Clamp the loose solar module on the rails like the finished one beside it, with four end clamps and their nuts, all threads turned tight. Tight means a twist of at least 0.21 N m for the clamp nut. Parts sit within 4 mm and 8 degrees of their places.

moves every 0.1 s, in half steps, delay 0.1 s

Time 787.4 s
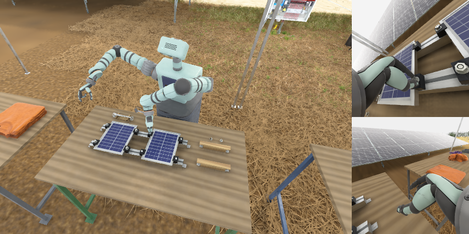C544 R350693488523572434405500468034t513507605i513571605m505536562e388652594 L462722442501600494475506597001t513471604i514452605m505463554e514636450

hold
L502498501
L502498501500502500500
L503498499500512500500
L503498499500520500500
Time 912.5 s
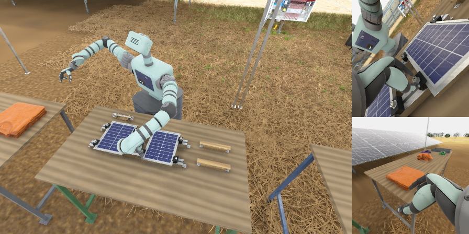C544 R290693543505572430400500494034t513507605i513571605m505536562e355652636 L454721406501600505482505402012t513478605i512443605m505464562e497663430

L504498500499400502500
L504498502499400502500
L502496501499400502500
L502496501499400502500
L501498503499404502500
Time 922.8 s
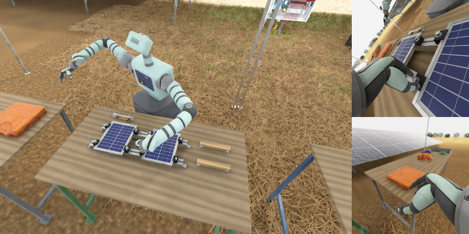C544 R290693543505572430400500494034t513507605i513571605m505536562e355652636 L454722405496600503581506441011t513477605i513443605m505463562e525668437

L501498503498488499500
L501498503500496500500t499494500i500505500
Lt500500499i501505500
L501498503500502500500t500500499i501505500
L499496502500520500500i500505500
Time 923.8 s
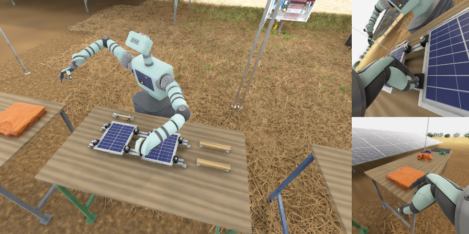C544 R290693543505572430400500494034t513507605i513571605m505536562e355652636 L454722405497600504542505409002t513472604i513451605m505463560e515670433

L500496504498596499500m500500497
L500496504498596499500
L501496503498596499500m500500497
L501496503498596499500
L501498503498596499500
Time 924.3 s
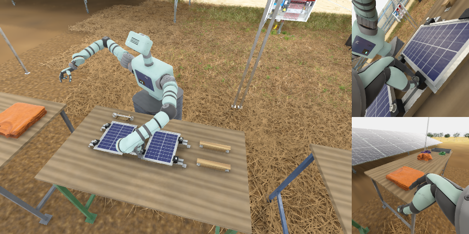C544 R290693543505572430400500494034t513507605i513571605m505536562e355652636 L454722405501600504455504411002t513472604i515451605m505463556e494663430

L503498504498596499500m500500498
L504496502498596499500
L504496502498596499500
L504498502500596500500m500499498
L502498501500596500500
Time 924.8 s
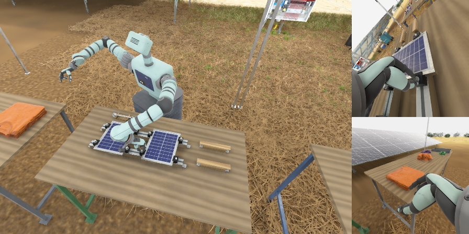C544 R290693543505572430400500494034t513507605i513571605m505536562e355652636 L454722406504600501402504480002t513471604i515451605m505463554e489654431

L502496501498596499500
L502496501500594500500
L502498501500594500500
L502498501500594500500
L502496501499594502500
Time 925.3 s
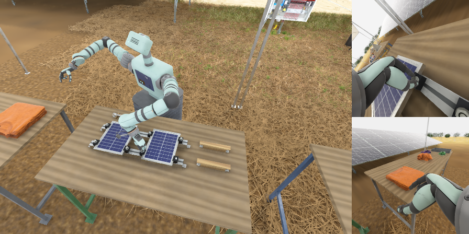C544 R290693543505572430400500494034t513507605i513571605m505536562e355652636 L454722405504600497424505565002t513471604i515451606m505462552e499647433

L502498501499594502500
L502498501500594500500
L502498501500592500500
L502498501502592501500t504487496
L502498501502590501500
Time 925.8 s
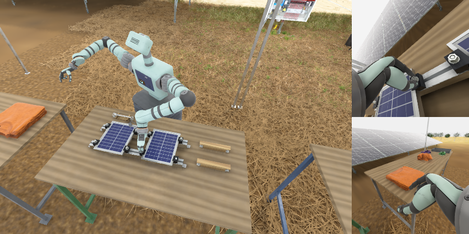C544 R290693543505572430400500494034t513507605i513571605m505536562e355652636 L454722405500600495512504599002t512471604i515451606m505462552e524647440

L502496501499576502500
L502496501499554502500
L499496502501528503500
hold
Lt499486495
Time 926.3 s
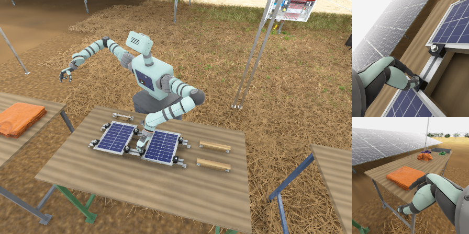C544 R290693543505572430400500494034t513507605i513571605m505536562e354652636 L454722405497600496552505585003t516472605i514451606m505462552e533649445

L499498502500500500500
hold
L501496503t499489497i501512496
Lt500496499i500504499
Lt500501500i500499500
Lt500501500
Lt500502500i500499500
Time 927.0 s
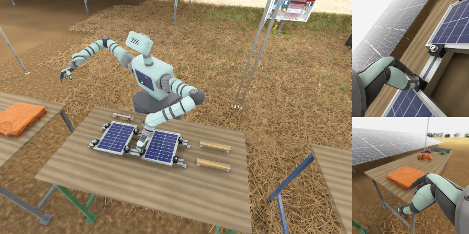C544 R290693543505572430400500494034t513507605i513571605m505536562e354652636 L454722405497600496552505585005t515473605i514449606m505462552e534649445

Lt500502500i500498500
Lt500505500i500495500m500500501
Lt499504500m500500502
Lt498503500i499496500m500502506
Lm500502506
Lm500501506
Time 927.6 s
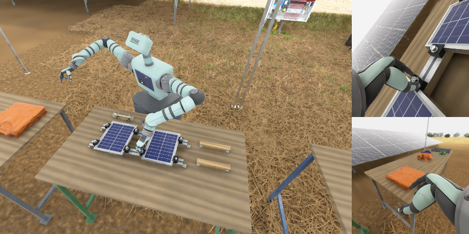C544 R290693543505572430400500494034t513507605i513571605m505536562e355652636 L454722405497600496552505585012t514478605i514444606m505463555e533649445

Lm500501503
L502496501500498500500m500500502
L502496501500488500500m500500502
L501494503500476500500
L501496503500452500500m500499501
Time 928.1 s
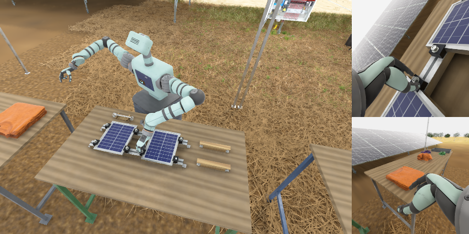C544 R290693543505572430400500494034t513507605i513571605m505536562e355652636 L454722405498600496546505588012t513478605i513443606m505464561e532649444

L502496501500432500500m500499501e446490473
L500496500500422500500
L499496502500420500500
L501498503498418499500
L501498503499422497500
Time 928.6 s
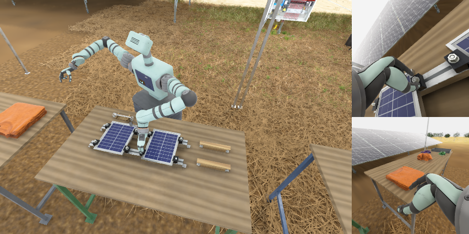C544 R290693543505572430400500494034t513507605i513571605m505536562e354652636 L454722405500600496490504599013t513478605i513443606m505463562e520647438

L501496503501440498500
L501496503500460500500
L502496501500480500500
hold
hold
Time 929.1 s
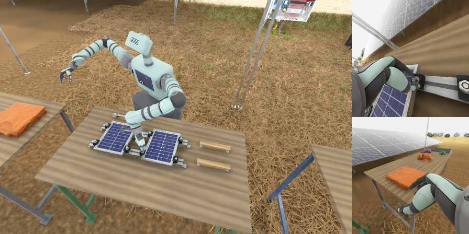C544 R290693543505572430400500494034t513507605i513571605m505536562e355652636 L454721406502600496445504583013t513478605i513443606m505463562e507646435

hold
hold
hold
L503498499
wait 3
L504500500498496499500t500494500i500507500
L505502498497494501500
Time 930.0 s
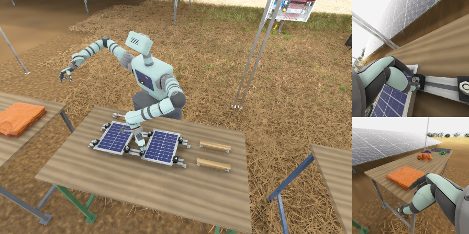C544 R290693543505572430400500494034t513507605i513571605m505536562e355652636 L454722405502600497445504583013t513478605i513443606m505463562e507646435

L503502499497496501500t499494499i500508499
L502498501500498500500t500499499i501508499
Li501507500
L503498499t500493498i501506498
Lt502482494i503516492m500500498
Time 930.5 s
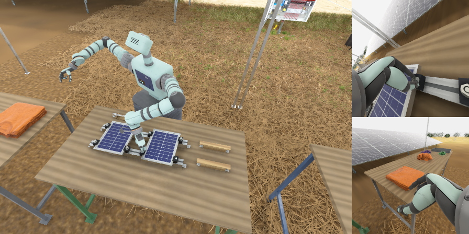C544 R290693543505572430400500494034t513507605i513571605m505536562e355652636 L454722405503600496442505581005t513475604i513451606m505463562e506647434

Lt503472488i505524486m500500497
Lt503470486i505526485
Lt503471487i505525486m500500497
hold
Lm500500497
